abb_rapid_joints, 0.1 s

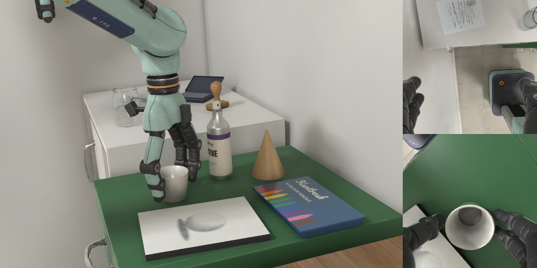R joints 1 56 15 76 -58 69 -32, 696 -139 779, 0 0 -100, 71 71 0, 75, tips 0 -51 177, 15 46 178, -15 47 178. L joints 6 12 -11 83 -46 96 46, 519 476 1083, 0 0 -100, 0 -100 0, 152, tips 0 92 177, 15 -91 178, -15 -91 178. Torso joints 423. Camera 505 -1023 1154, 26 92 -30, 95 -30 -7
T_ROB_R: MoveAbsJ [0.7,56.0,15.4,76.3,-58.2,69.1,-31.7], vmax, fine, tool0;
T_ROB_R: g_MoveTo 74.6;
T_ROB_R: Set_thumb [0.0,-50.7,176.6];
T_ROB_R: Set_index [15.2,46.1,178.1];
T_ROB_R: Set_middle [-15.2,46.7,178.3];
T_ROB_L: MoveAbsJ [5.7,11.9,-11.4,82.7,-46.1,95.9,46.4], vmax, fine, tool0;
T_ROB_L: g_MoveTo 152.3;
T_ROB_L: Set_thumb [0.0,92.0,176.6];
T_ROB_L: Set_index [15.2,-90.6,178.0];
T_ROB_L: Set_middle [-15.2,-90.6,178.0];
Set_torso [423.5];

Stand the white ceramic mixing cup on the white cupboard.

T_ROB_R: g_MoveTo 65.5;
T_ROB_R: Set_thumb [0.0,-45.7,176.6];
T_ROB_R: Set_index [15.2,41.1,178.1];
T_ROB_R: Set_middle [-15.2,41.7,178.3];
